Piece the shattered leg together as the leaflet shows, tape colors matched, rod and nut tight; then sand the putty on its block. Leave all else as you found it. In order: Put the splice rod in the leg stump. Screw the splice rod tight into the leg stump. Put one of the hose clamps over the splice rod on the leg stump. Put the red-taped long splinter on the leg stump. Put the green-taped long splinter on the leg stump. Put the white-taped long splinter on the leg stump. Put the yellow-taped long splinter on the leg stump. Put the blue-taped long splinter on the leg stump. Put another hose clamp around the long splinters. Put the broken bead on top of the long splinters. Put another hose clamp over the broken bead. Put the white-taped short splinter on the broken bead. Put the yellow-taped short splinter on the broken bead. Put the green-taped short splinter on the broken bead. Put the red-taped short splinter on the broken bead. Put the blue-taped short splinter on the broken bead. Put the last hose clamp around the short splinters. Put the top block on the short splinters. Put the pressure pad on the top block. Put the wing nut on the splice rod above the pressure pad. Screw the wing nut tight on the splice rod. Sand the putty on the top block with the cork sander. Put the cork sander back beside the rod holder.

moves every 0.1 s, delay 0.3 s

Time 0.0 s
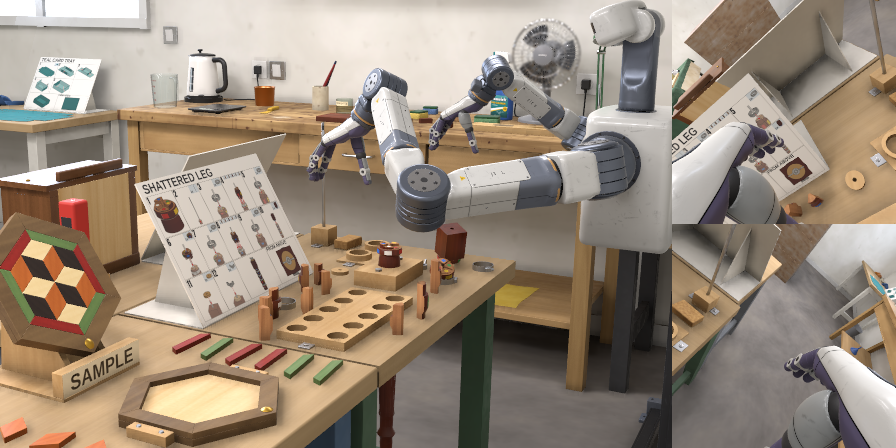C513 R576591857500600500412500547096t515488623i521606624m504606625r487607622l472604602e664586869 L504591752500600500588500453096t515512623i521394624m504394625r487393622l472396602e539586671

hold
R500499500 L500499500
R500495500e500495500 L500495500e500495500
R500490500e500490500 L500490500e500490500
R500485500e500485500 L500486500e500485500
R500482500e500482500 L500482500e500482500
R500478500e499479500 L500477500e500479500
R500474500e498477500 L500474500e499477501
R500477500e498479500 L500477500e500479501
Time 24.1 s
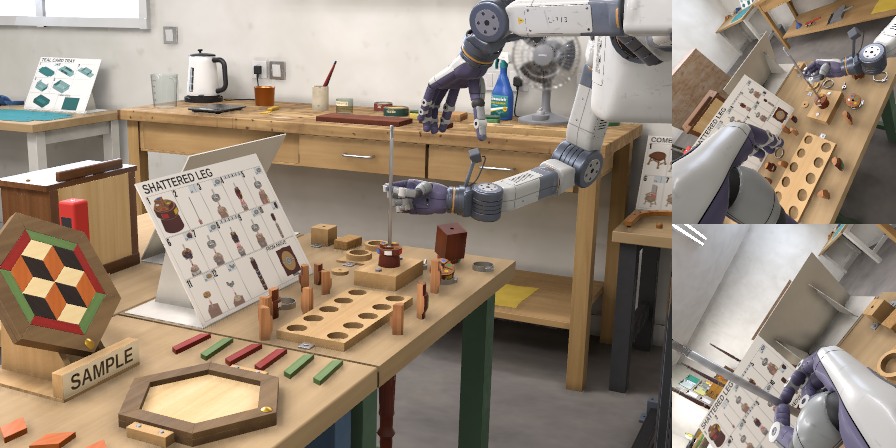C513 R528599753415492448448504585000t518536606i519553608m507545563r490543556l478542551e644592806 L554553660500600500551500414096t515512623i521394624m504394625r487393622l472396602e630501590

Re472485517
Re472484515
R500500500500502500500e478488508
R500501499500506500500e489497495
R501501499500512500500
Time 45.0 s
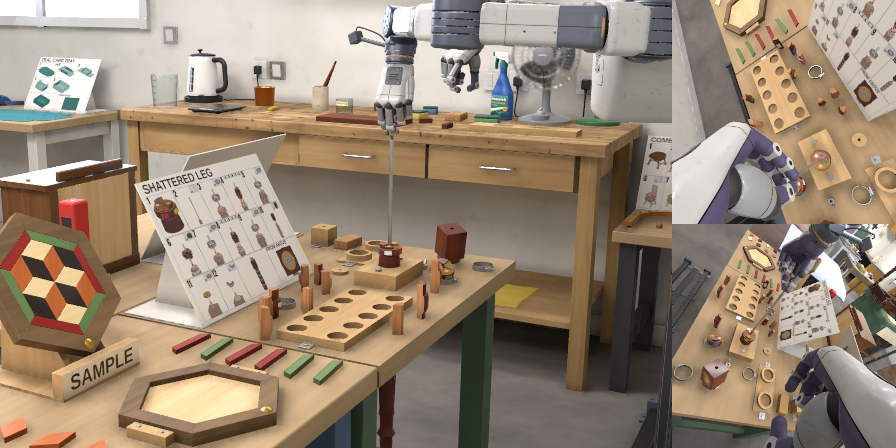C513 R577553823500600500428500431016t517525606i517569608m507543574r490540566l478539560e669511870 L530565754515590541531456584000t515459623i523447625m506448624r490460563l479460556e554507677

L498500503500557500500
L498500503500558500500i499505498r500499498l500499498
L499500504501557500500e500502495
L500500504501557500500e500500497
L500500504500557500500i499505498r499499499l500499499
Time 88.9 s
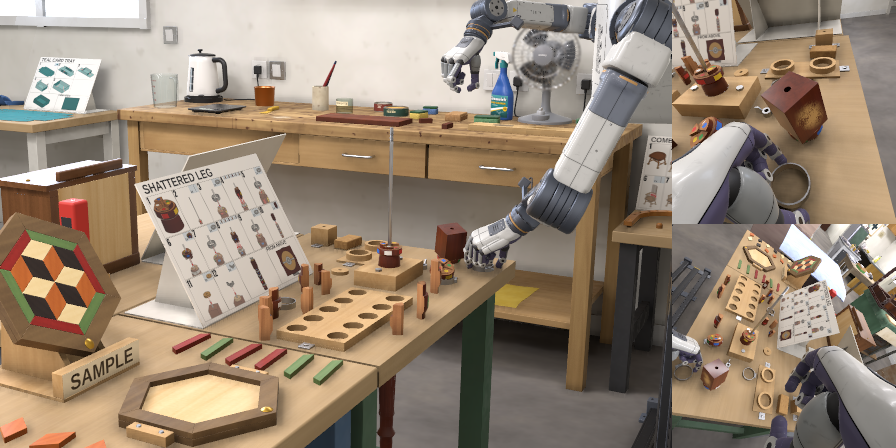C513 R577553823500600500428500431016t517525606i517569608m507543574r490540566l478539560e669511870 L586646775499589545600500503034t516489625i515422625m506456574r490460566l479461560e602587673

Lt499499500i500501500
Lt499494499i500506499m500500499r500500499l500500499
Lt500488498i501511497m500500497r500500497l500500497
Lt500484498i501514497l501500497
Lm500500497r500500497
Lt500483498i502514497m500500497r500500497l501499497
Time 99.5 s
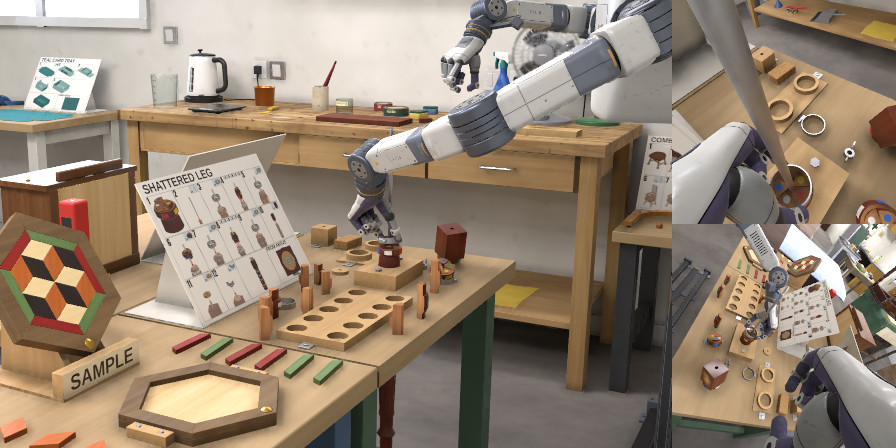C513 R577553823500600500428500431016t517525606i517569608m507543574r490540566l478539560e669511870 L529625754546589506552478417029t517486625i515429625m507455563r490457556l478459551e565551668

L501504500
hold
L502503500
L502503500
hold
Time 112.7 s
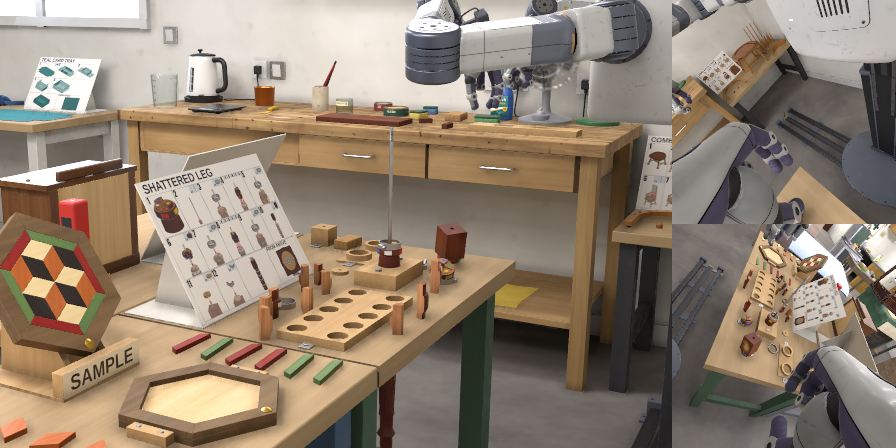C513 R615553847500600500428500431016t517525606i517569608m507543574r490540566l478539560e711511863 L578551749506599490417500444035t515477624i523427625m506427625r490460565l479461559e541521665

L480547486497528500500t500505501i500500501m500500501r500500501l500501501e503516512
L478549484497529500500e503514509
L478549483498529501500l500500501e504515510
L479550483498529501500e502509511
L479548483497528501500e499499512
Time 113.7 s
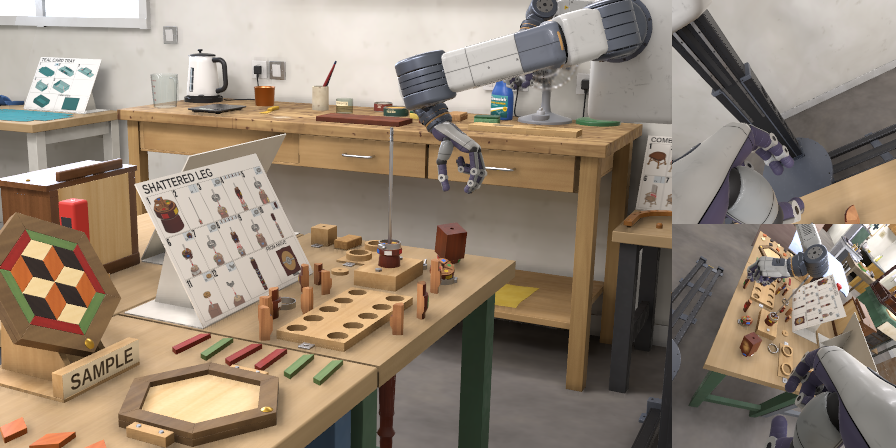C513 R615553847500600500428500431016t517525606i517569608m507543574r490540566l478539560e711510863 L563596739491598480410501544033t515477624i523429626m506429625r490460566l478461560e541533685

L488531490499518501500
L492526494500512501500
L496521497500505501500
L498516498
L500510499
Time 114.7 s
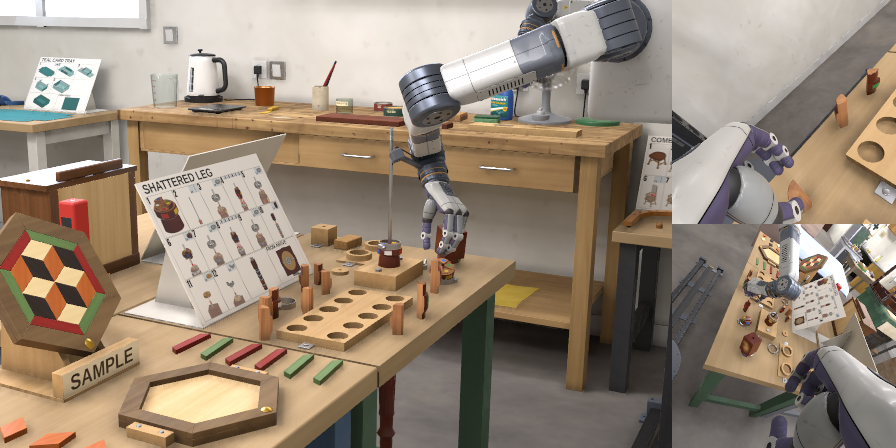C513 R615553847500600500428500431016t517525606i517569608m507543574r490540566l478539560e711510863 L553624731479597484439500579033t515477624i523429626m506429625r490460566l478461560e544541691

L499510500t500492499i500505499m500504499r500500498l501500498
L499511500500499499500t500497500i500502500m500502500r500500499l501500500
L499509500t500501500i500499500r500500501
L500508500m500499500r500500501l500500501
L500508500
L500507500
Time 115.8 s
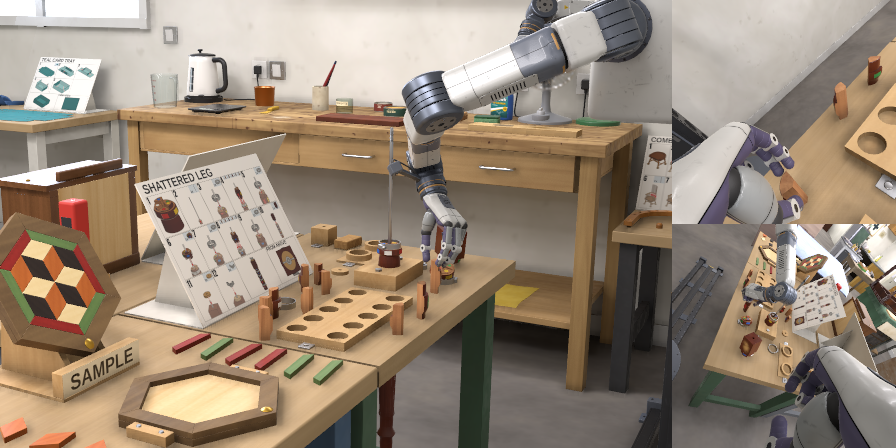C513 R615553847500600500428500431016t517525606i517569608m507543574r490540566l478539560e711510863 L552631732480597484438500579029t515475624i523431626m506431625r490460566l479461560e545545693

hold
Lt500496500i500506500m500504500
Lt500496500i500506500m500504500
Li500506500m500504500
Lt500497500i500506499m500504500
Lt500497500i500506499m500504500
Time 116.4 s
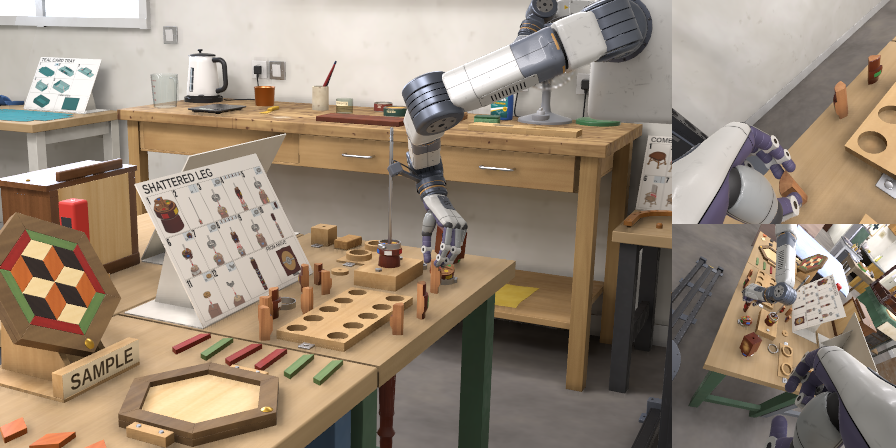C513 R615553847500600500428500431016t517525606i517569608m507543574r490540566l478539560e711510863 L553631732480597484438500579021t515471624i523436626m506435625r490460566l479461560e545545693

Lt500501500i500505500m500499500
Li500504500
Li500505500
Lt500496499i500501499m500502499
Lt500494499i499501499m500504499r500499498l500500498
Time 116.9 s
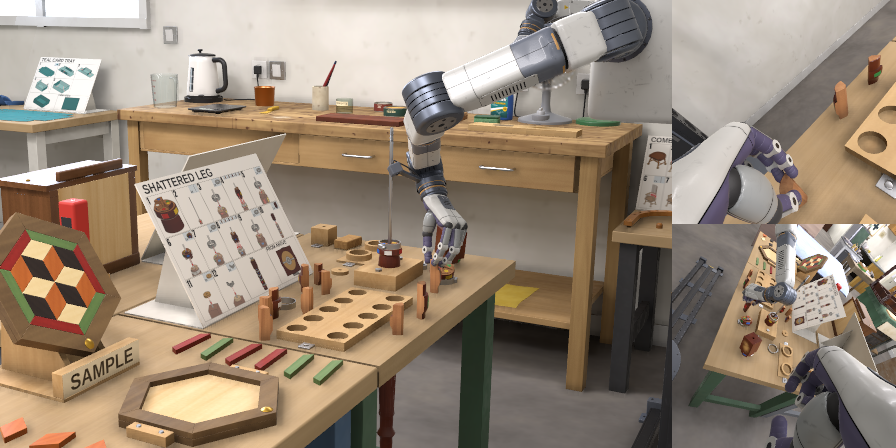C513 R615553847500600500428500431016t517525606i517569608m507543574r490540566l478539560e711510863 L553631732480597484438500579013t515469625i524444625m506439625r490460566l479461560e545545693

Lm500503499r500500497
Lr500500497l500500497
Lm500503499r500500497
Lt500495499i500502499m500504499r500500497l501499498
Ll501499498
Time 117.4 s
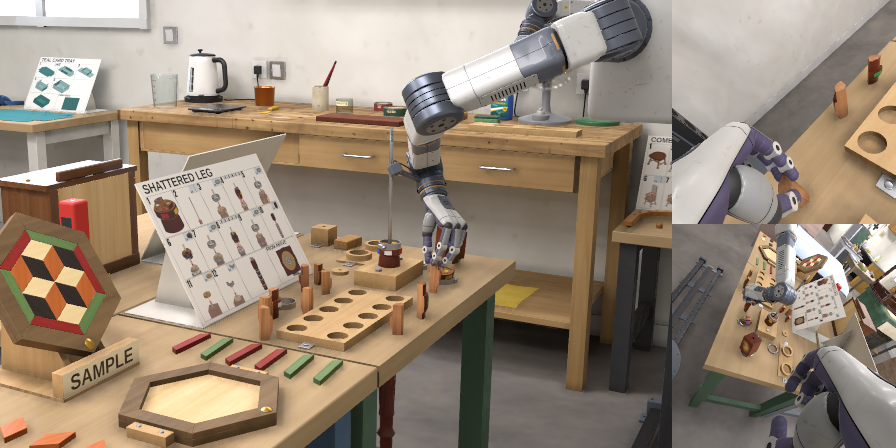C513 R615553847500600500428500431016t517525606i517569608m507543574r490540566l478539560e711510863 L553631732480597484438500579011t515468624i523447625m506438625r490460564l479461558e545545693

Lt500494499r500499498l500499498
L500495500r500499498l500499498
L500491499m500505498
L500490499t500494498r500499498l500500498
L500492500m500506498l500500499
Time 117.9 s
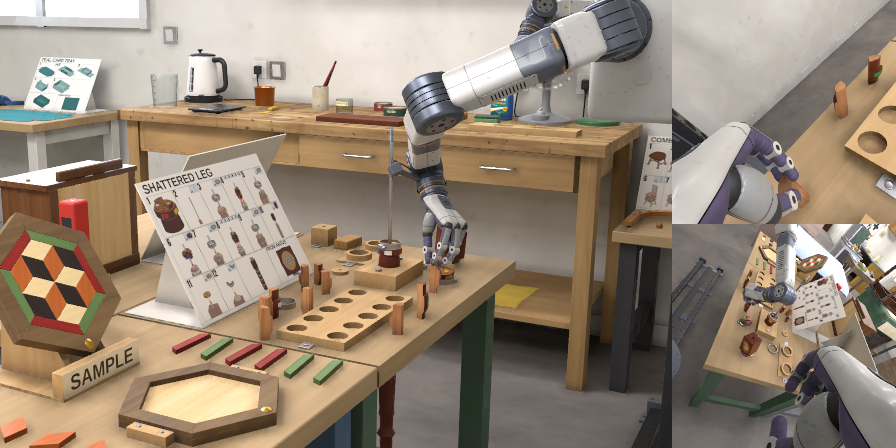C513 R615553847500600500428500431016t517525606i517569608m507543574r490540566l478539560e711510863 L553631732480597484438500579010t515468624i524447624m506438625r490459560l479460554e545545693

Lt500493498
hold
Li499502500r499499499l500499499
L500500500
hold
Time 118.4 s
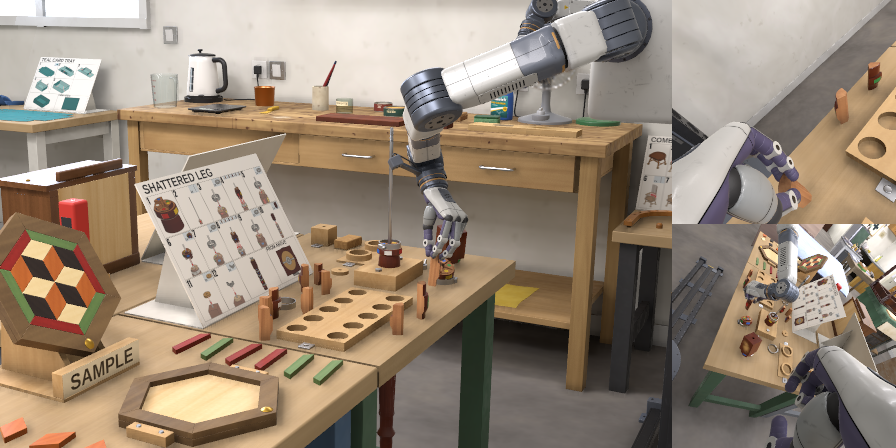C513 R615553847500600500428500431016t517525606i517569608m507543574r490540566l478539560e711510863 L553627731480597484438500579010t515467624i524447624m506438626r490458558l478459553e544543691

L500496500r500500499
L500490500t500492498
L500487500m500506497e496490499
L500489500i500502499r500499499l500500499
L504491502501503499500
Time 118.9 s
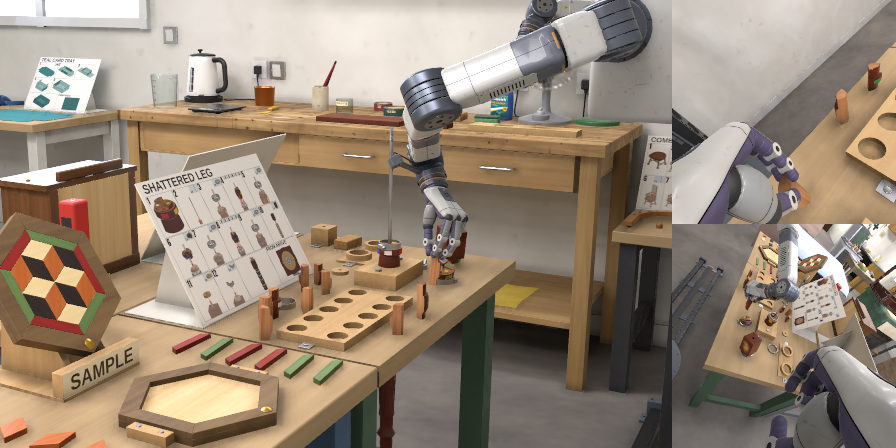C513 R615553847500600500428500431016t517525606i517569608m507543574r490540566l478539560e711510863 L553626731480597484438500579010t515467624i523447625m506438626r490458557l478458552e544543691

L512491506502508497500
L520488511504513496500
L528485514506518494500
L531484515506521493500
L529485516505523493500
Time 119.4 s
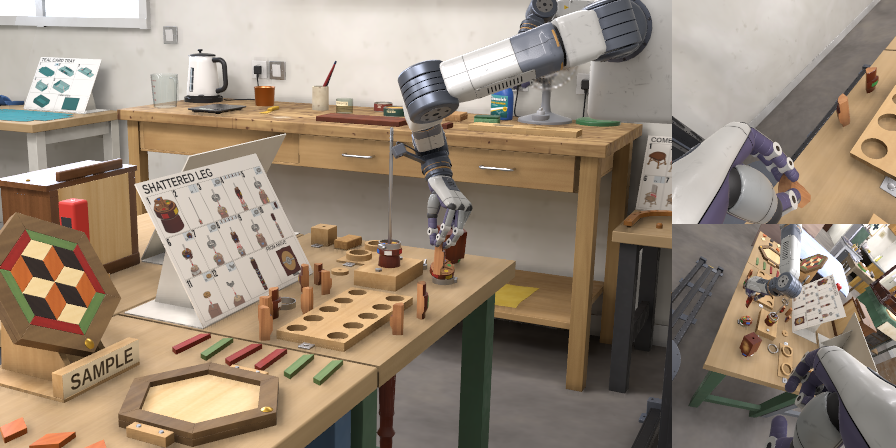C513 R615553847500600500428500431016t517525606i517569608m507543574r490540566l478539560e711510863 L556621733482598488444500583009t515467624i523448625m506438625r490457556l478458551e543539691

L514490519504521495500e499489520
L490497524502515498500e499483527
L470500524500509502500e499483524
L461498518499506504500e499486516
L461493510499506505500e498487507
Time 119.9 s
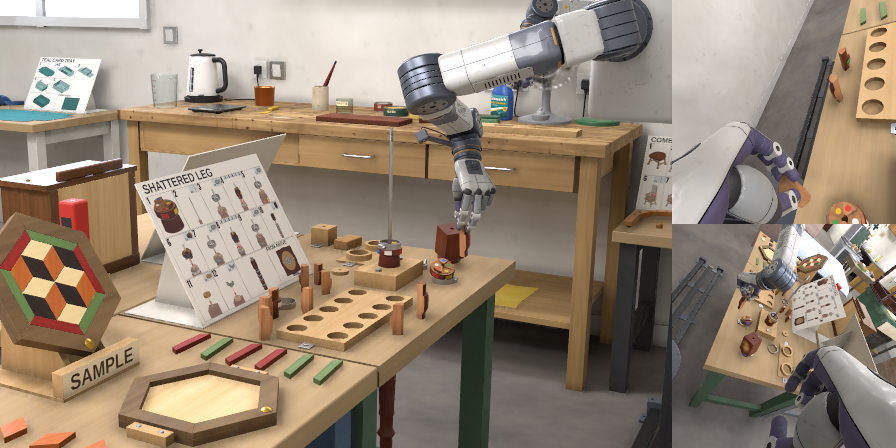C513 R615553847500600500428500431016t517525606i517569608m507543574r490540566l478539560e711510863 L567614742490599502478496597009t515467624i523448625m506438625r490457556l478458551e543537697

L466487502499507504500
L472485498499507504500
L478486496499506503500e496484496
L484488497499505502500e497482500
L488489497499504502500e497480500
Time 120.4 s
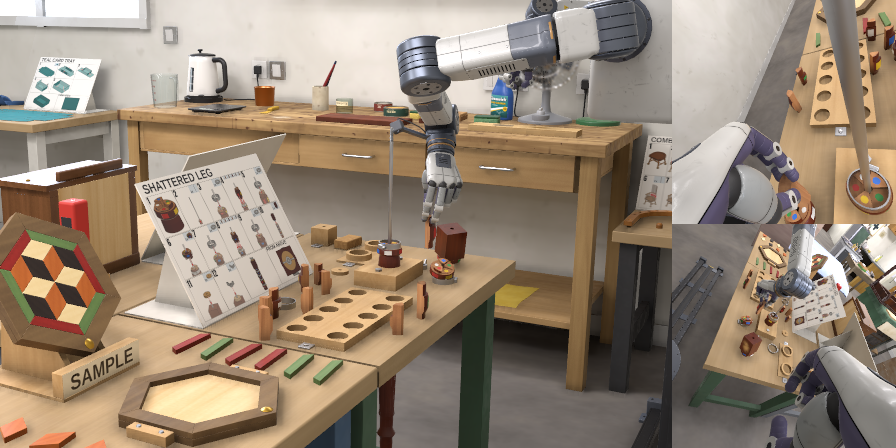C513 R615553847500600500428500431016t517525606i517569608m507543574r490540566l478539560e711510863 L549610749484599502491497600009t515467624i523448625m506438625r490457556l478458551e542529704

L490493499499503501500e498486500
L490499501
L490503504
L489505506
L489505507
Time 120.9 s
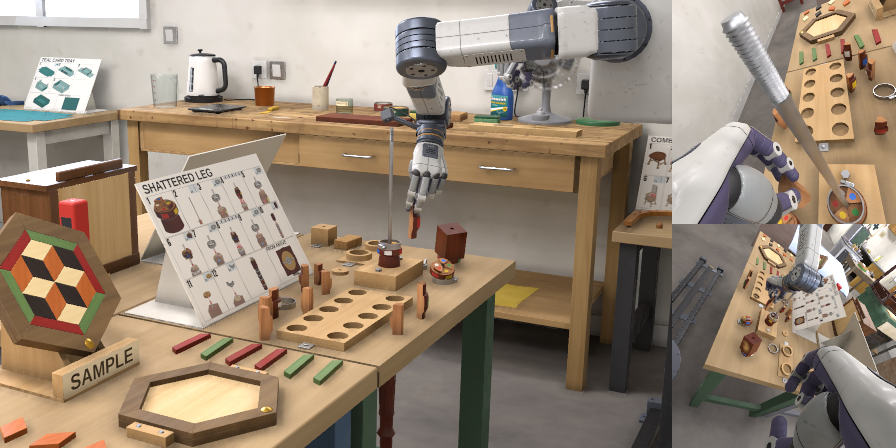C513 R615553847500600500428500431016t517525606i517569608m507543574r490540566l478539560e711510863 L541605748481598502499498600009t515467624i523448625m506438625r490457556l478458551e540520703

L489505506i500501500m499507498
L491504505
L493503504
L496502503
L498501501
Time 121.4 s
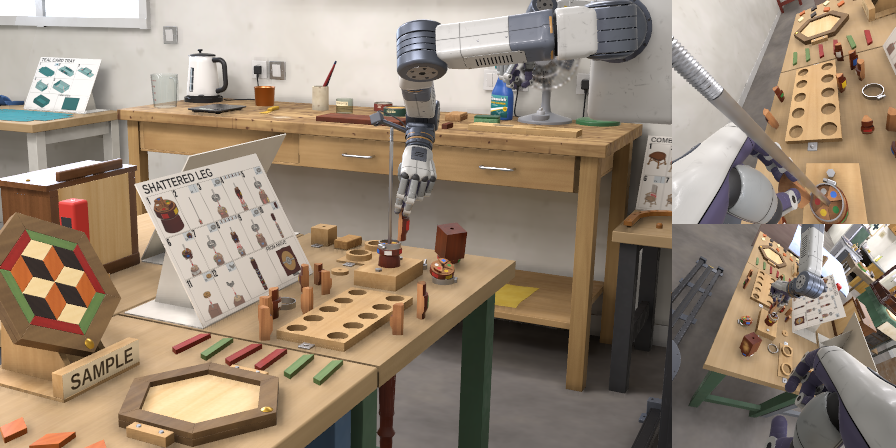C513 R615553847500600500428500431016t517525606i517569608m507543574r490540566l478539560e711510863 L535608750481598502498498600009t515467624i524447625m506439626r490457556l478458551e541522706

hold
hold
L499500501499500500500
L499500502498500500500
L498501502498500500500
L498501501
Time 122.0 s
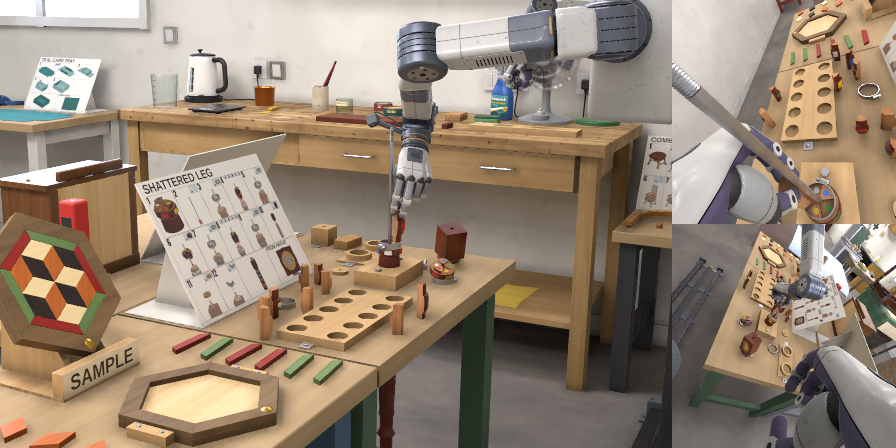C513 R615553847500600500428500431016t517525606i517569608m507543574r490540566l478539560e711510863 L534609751481598502498498600009t515467624i524447625m505439626r490457556l478458551e541522707

L498501501
hold
L499501500
L499502500
L500503500
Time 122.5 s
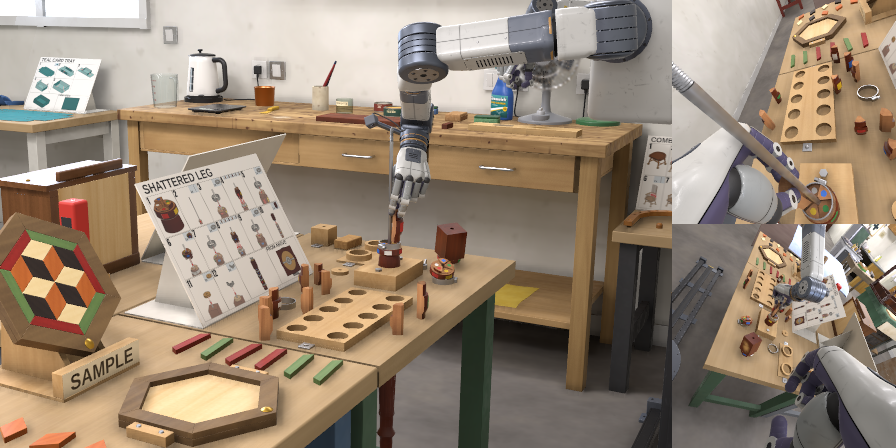C513 R615553847500600500428500431016t517525606i517569608m507543574r490540566l478539560e711510863 L533609752481598499498500600009t515467624i524447625m505439626r490457556l478458551e542523709

hold
L501502500
hold
L501501499
L501500499
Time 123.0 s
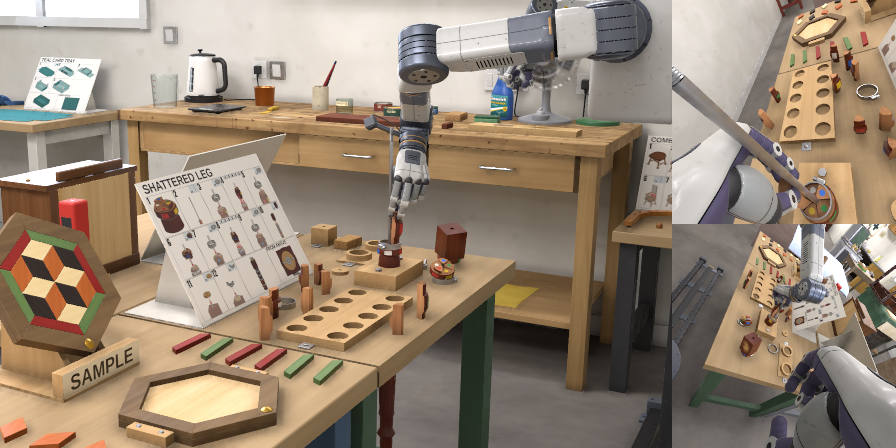C513 R615553847500600500428500431016t517525606i517569608m507543574r490540566l478539560e711510863 L533610752481598500498500600009t515467624i524447625m505439626r490457556l478458551e542523709

L502500499t499493498m501507497
hold
L501500499
L501500499
hold
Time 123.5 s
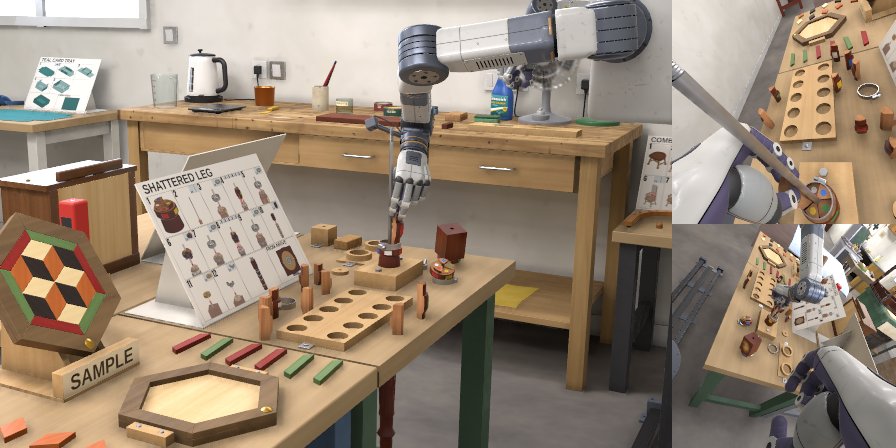C513 R615553847500600500428500431016t517525606i517569608m507543574r490540566l478539560e711510863 L533610752481598500498500600009t515467624i524447625m506439626r490457556l478458551e542524709

L500501500
L500502500
L500503500
L500503500
L499503501
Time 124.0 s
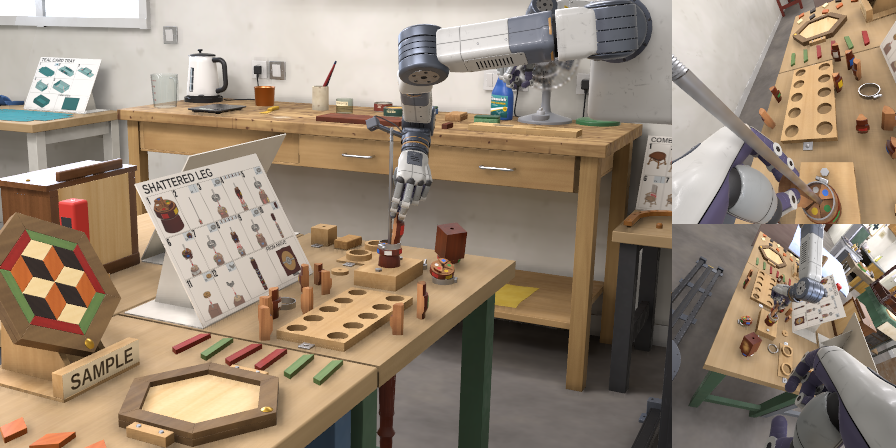C513 R615553847500600500428500431016t517525606i517569608m507543574r490540566l478539560e711510863 L534610752481598500498500600009t515467624i524448625m507439626r490457556l478458551e542524708

hold
L499502501
L498502500
L498502500
L498502500
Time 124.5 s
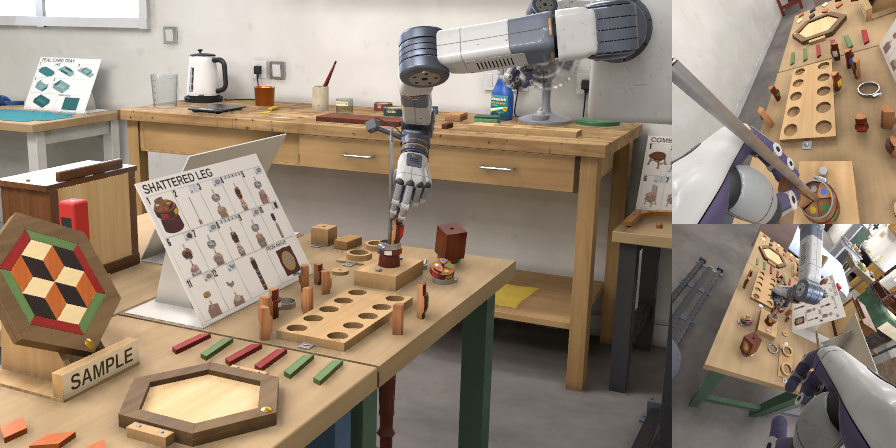C513 R615553847500600500428500431016t517525606i517569608m507543574r490540566l478539560e711510863 L534611752481598500498500600009t515467624i524448625m507439626r490457556l478458551e542525709

L499503501
hold
L500503500
hold
hold
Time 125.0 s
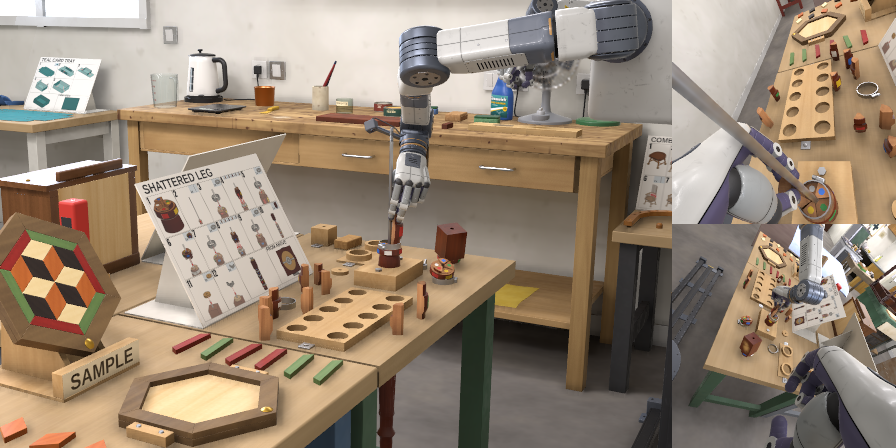C513 R615553847500600500428500431016t517525606i517569608m507543574r490540566l478539560e711510863 L533612752481598500498500600009t515468624i524448625m507439625r490457556l478458551e542525709

L499501500t501492498i499500500
L499498500
L499496500
L500495500
L500494500
L500494500
hold
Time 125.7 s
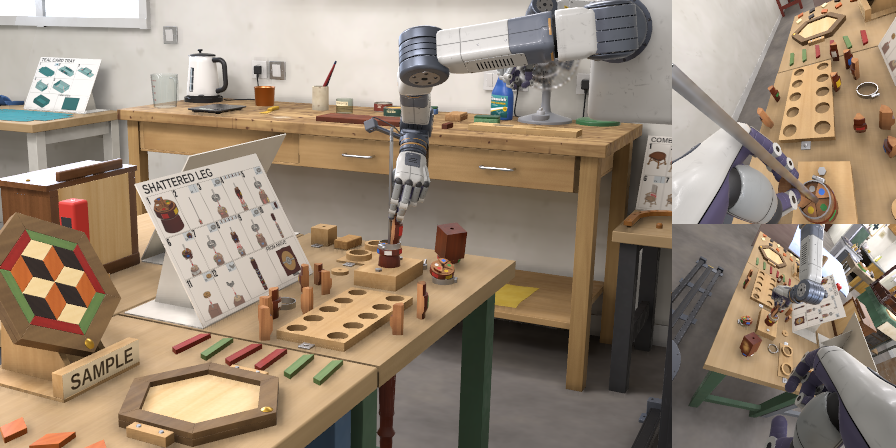C513 R615553847500600500428500431016t517525606i517569608m507543574r490540566l478539560e711510863 L533611752481598499498500600010t515468624i523447625m507439625r490457556l478458551e542524709

hold
hold
L502500499501497500500
L503499498502494500500
L502499498502495500500
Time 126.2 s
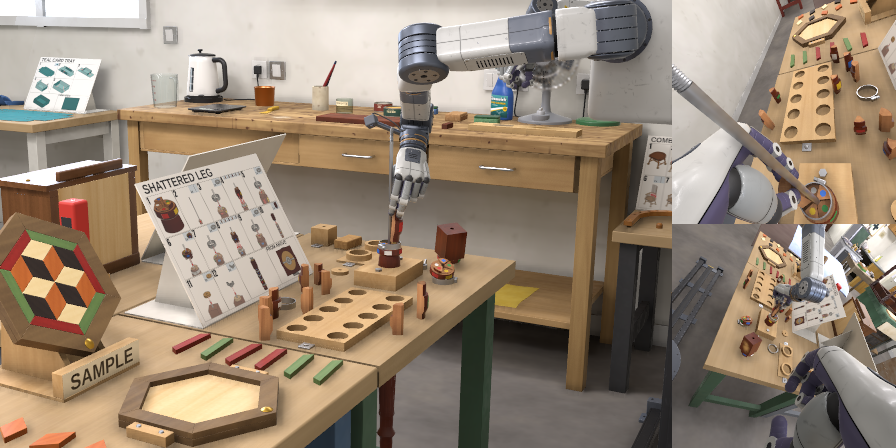C513 R615553847500600500428500431016t517525606i517569608m507543574r490540566l478539560e711510863 L533609752481598500498500600010t515468624i523447625m507439625r490457556l478458551e542523708

L500500499502497500500
L499500500
L498500501
hold
L499502501
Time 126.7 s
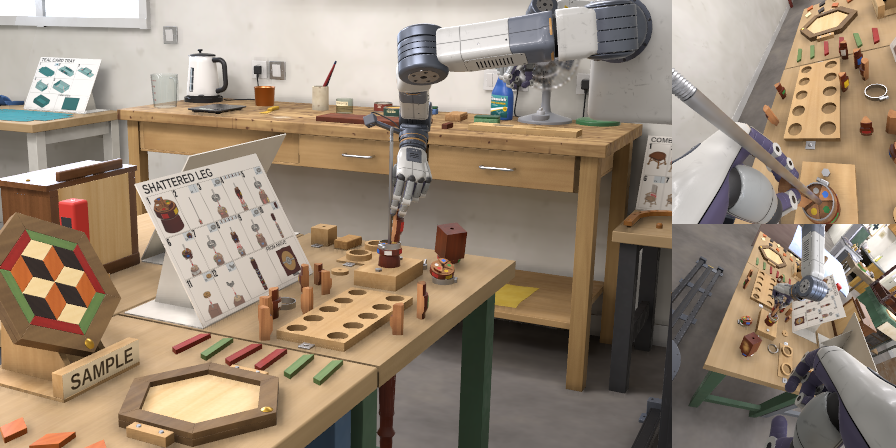C513 R615553847500600500428500431016t517525606i517569608m507543574r490540566l478539560e711510863 L534609752481598501492497600010t515468624i523447625m507439625r490457556l478458551e541523707

hold
L500503500e501499504
L500503500
hold
L501501500
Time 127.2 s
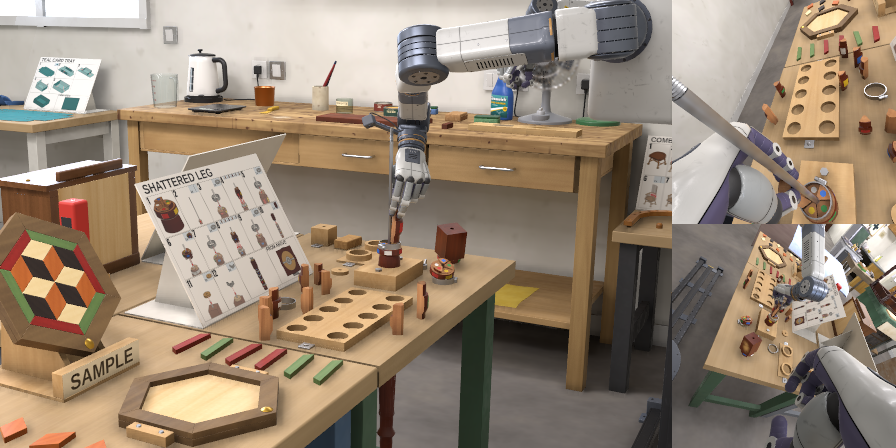C513 R615553847500600500428500431016t517525606i517569608m507543574r490540566l478539560e711510863 L533609752481598501492497600010t515468624i523447625m507439625r490457556l478458551e541524707

L502500500
L502500499
L502500499
L502500499
hold
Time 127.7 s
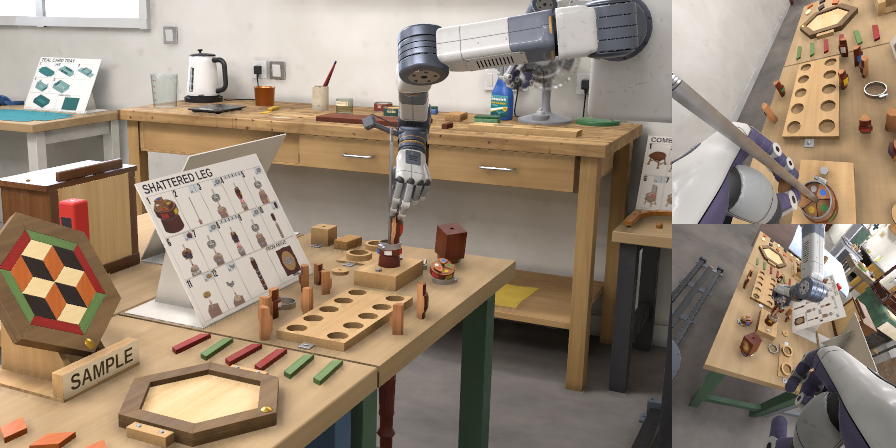C513 R615553847500600500428500431016t517525606i517569608m507543574r490540566l478539560e711510863 L533610752481598501492497600010t515468624i523447625m507439625r490457556l478458551e541523707

L501501499
hold
L500502500
L500502500
L500503500
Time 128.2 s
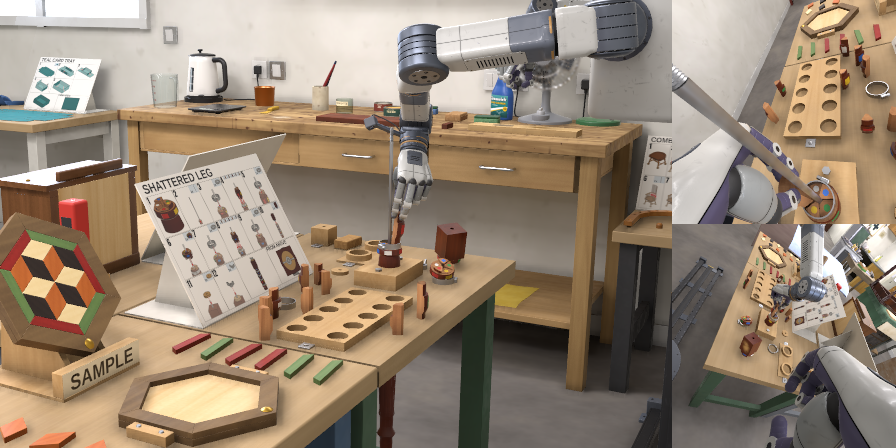C513 R615553847500600500428500431016t517525606i517569608m507543574r490540566l478539560e711510863 L534610752481598501492497600009t515468624i523447625m507439625r490457556l478458551e541524707

L500503500
L499503501
Li500502499m499506497
L498502500
L498502500
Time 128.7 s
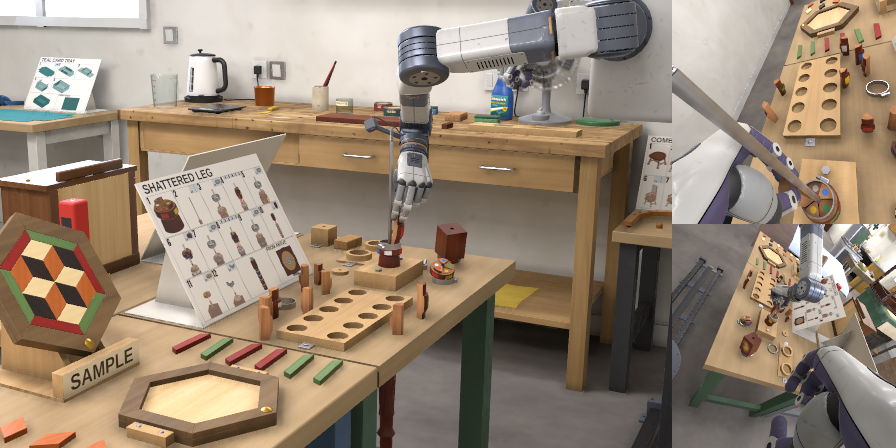C513 R615553847500600500428500431016t517525606i517569608m507543574r490540566l478539560e711510863 L534611751481598501492497600009t515468624i523447625m507439625r490457556l478458551e542524707

L498502500
hold
L499503500
hold
hold
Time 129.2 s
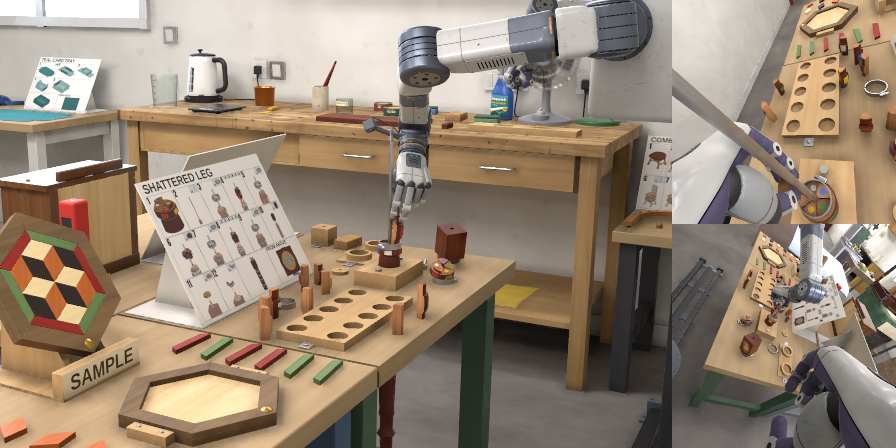C513 R615553847500600500428500431016t517525606i517569608m507543574r490540566l478539560e711510863 L533612752481598501492497600009t515468624i523448625m506439625r490457556l478458551e542525708

hold
hold
L500500500
L500497500
L499495500
L499494500
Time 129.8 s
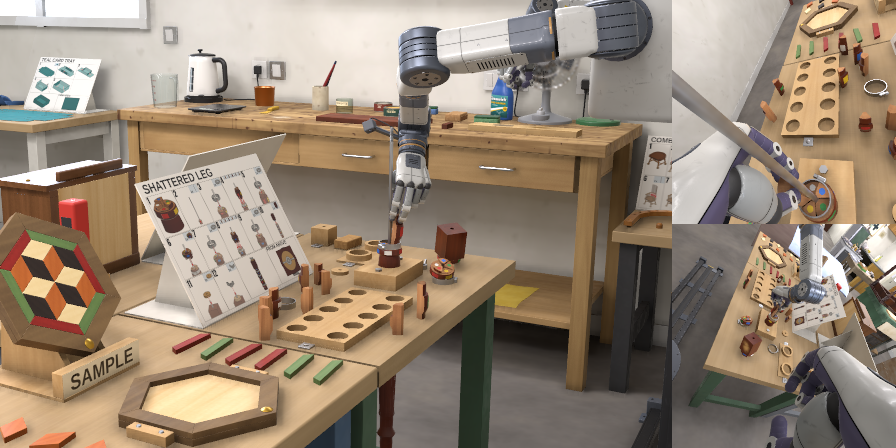C513 R615553847500600500428500431016t517525606i517569608m507543574r490540566l478539560e711510863 L533612752481598501492497600009t516468624i523448625m506440625r490457556l478458551e542525708

L500494500
L500495500
L500497500
hold
hold
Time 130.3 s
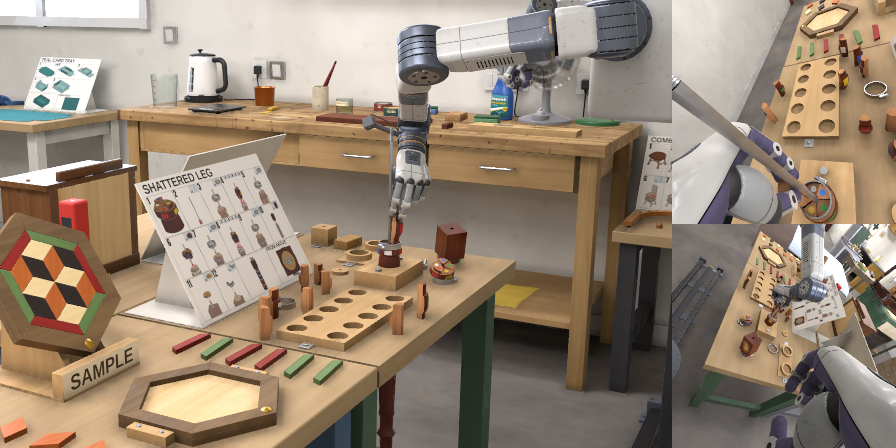C513 R615553847500600500428500431016t517525606i517569608m507543574r490540566l478539560e711510863 L533610752481598501492497600009t516467624i524447625m506439625r490457556l478458551e541523707

L501500498502501499500
L502499497504501499500
L501499498503501499500
L500500499
L499501501
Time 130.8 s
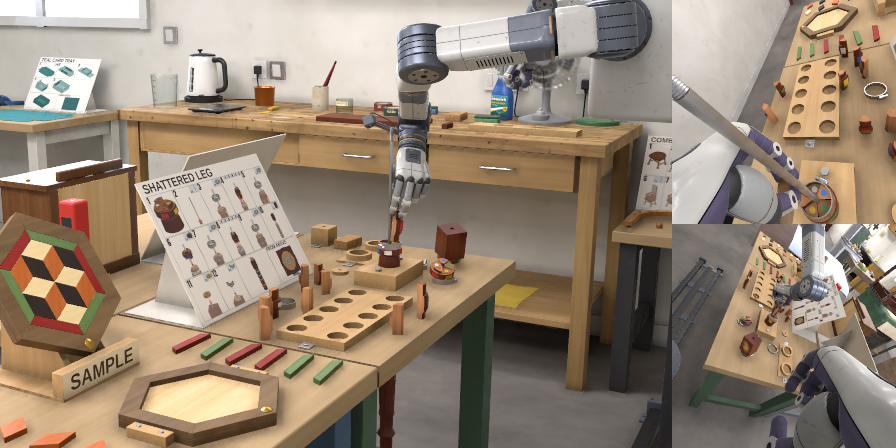C513 R615553847500600500428500431016t517525606i517569608m507543574r490540566l478539560e711510863 L533609752482598502492496600009t516467624i524447625m506439625r490457556l478458551e541523706

L498501501
L499501501
L500502500
L500503500
L500503500
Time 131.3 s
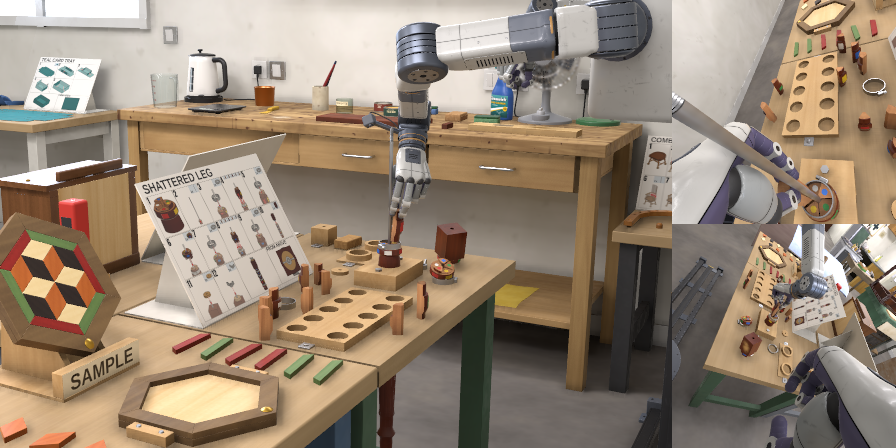C513 R615553847500600500428500431016t517525606i517569608m507543574r490540566l478539560e711510863 L533609751483598505493494600009t516467624i524447625m506439625r490457556l478458551e541523704

hold
L501501500
L501501500
L502501499t499492498i500501500
L502500499
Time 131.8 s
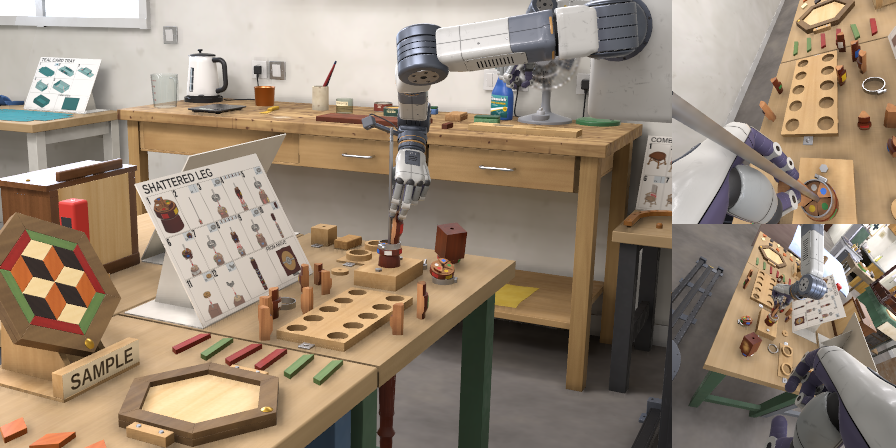C513 R615553847500600500428500431016t517525606i517569608m507543574r490540566l478539560e711510863 L533610752483598505493494600009t516467624i524447625m506439625r490457556l478458551e541523705

L502500499
hold
L501500500
hold
L500501500
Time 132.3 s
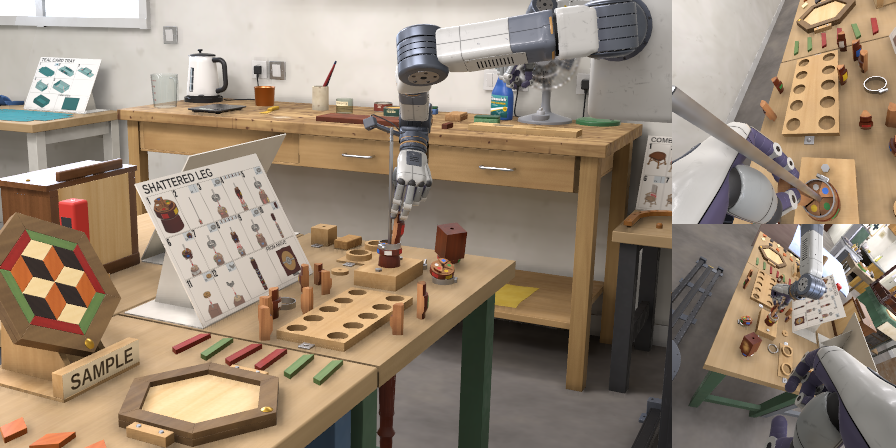C513 R615553847500600500428500431016t517525606i517569608m507543574r490540566l478539560e711510863 L534610751482598505493494600009t515467624i524447625m506439625r490457556l478458551e541524705

L500502500
L500503500
L500503500
L500503500
L499502500
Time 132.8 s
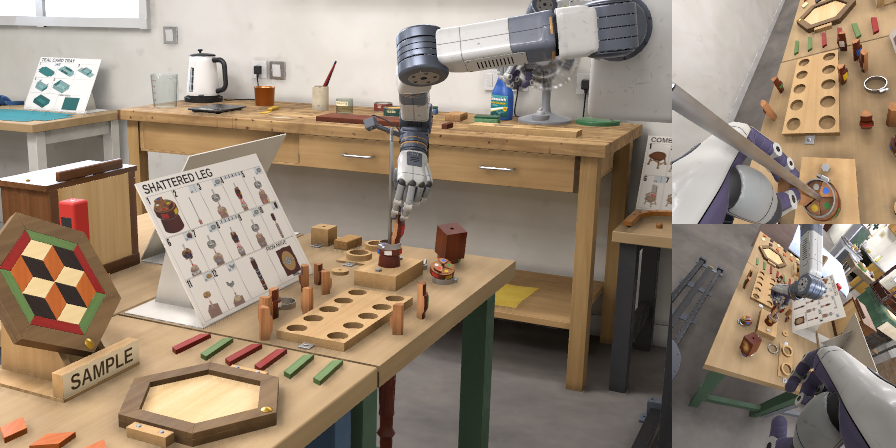C513 R615553847500600500428500431016t517525606i517569608m507543574r490540566l478539560e711510863 L534611751482598505493494600009t515467624i524447625m506439625r490457556l478458551e541524705

L498502500
hold
L498502500
hold
L498503500
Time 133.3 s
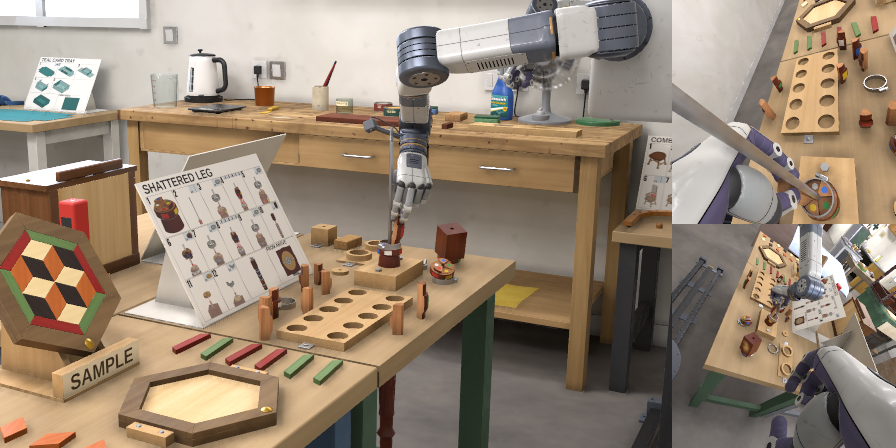C513 R615553847500600500428500431016t517525606i517569608m507543574r490540566l478539560e711510863 L534612751482598505493494600009t515467624i524447625m506439625r490457556l478458551e541524705

hold
hold
hold
L499500500
L500498500
